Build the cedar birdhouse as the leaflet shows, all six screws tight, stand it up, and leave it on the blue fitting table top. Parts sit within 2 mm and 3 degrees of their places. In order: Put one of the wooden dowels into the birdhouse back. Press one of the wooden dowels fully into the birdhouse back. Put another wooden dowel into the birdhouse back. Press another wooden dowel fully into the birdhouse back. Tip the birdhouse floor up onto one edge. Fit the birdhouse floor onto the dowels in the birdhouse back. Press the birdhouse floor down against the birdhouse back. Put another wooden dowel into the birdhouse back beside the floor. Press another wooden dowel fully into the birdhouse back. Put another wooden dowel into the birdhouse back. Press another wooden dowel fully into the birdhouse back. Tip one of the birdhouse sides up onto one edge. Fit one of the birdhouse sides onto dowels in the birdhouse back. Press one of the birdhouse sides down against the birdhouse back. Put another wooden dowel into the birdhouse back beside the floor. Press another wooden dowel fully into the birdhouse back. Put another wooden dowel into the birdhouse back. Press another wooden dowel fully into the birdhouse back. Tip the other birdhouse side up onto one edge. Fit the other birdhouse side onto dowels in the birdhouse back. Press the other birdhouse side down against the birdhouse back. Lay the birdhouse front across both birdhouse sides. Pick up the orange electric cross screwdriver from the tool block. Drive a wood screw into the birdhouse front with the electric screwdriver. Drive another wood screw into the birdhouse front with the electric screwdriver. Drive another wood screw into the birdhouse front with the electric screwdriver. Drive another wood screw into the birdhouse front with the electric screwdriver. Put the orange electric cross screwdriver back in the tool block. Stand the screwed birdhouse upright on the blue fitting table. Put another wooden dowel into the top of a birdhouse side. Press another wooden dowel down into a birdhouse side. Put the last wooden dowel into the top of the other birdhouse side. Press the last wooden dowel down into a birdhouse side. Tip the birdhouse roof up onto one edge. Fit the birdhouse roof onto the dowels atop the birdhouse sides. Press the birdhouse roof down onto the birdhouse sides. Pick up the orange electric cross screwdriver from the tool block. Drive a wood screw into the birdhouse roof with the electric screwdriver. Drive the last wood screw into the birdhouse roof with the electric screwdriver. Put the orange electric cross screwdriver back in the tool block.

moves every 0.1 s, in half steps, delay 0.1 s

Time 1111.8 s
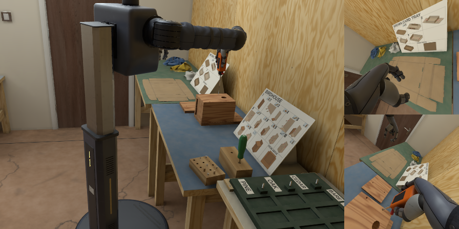C523 R581601676498600499470500595036t515521624i520572626m504572625r487572621l472568609e574551577 L495613750495600496444494417039t515481624i524426625m507425626r490460566l478461559e407553704

hold
R500498500
hold
hold
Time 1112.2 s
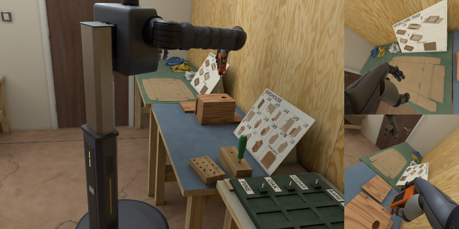C523 R581602676498600500470500595036t515521624i520572626m504572625r487572621l472568609e574551577 L495613750495600496444494417039t515481624i524426625m507425626r490460566l478461559e407553704

R498506498
R498514498
R500520498
R500518500
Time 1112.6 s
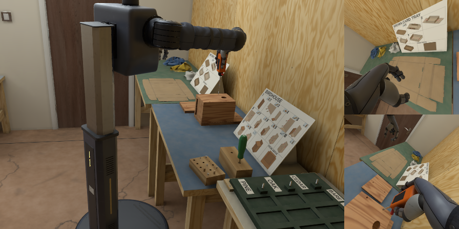C523 R581603676498600499470500595036t515521624i520572626m504572625r487572621l472568609e574552577 L495613750495600496444494417039t515481624i524426625m507425626r490460566l478461559e407553704

R500518500
R500522498
R500528498
R502532498
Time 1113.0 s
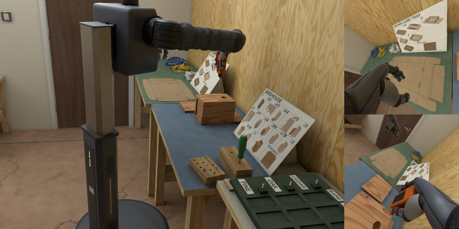C523 R580605676499600500470499595036t514521624i520572625m504572625r487572621l472568609e573554577 L494613750495600496444494417039t515481624i524426625m507425626r490460566l478461559e407553704

R504534500
R506536498t505537487i500479494r500496499
R506538498
R506540498
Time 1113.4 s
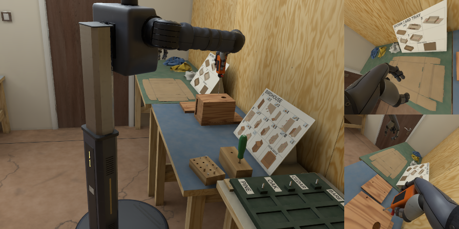C523 R580606676499600501470499595036t514521624i520571625m504572625r487573621l472568609e573554577 L494613750496600496444494417039t515481624i524426625m507425626r490460566l478461559e407553704

hold
R506540498
R506540498
R506540498
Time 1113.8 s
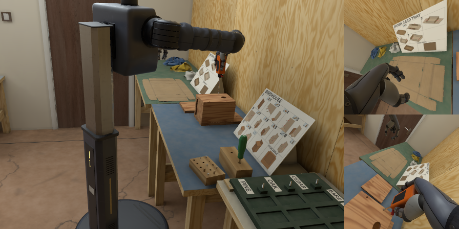C523 R580606676499600501470499595036t514521624i521571625m504572625r487573621l472568609e573555578 L494613750496600496444494417039t515481624i524426625m507425626r490460566l478461559e407553704

R506542496
hold
hold
R506540498
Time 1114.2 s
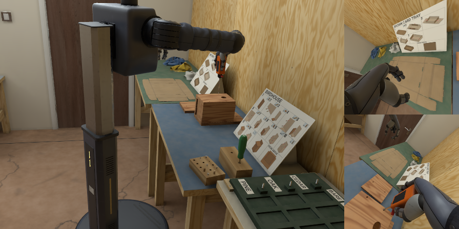C523 R580607676499600501470499595036t514521624i521571625m504572625r487573621l472568609e573555577 L494613750496600496444494417039t515481624i524426625m507425626r490460566l478461559e407553704

R506542498
hold
hold
hold
